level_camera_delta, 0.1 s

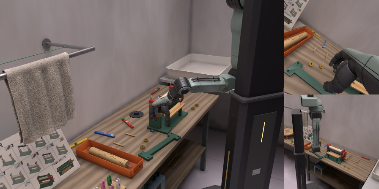R 77 703 1290, 0 100 1, -77 -1 64, 59, tips 20 17 149, 31 94 150, 8 95 150, -13 48 79. Base. Camera 866, -1 39 92, 100 3 0

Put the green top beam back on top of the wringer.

R501564488499504501498t500502500i500499500m500499500r500500500 B500500500
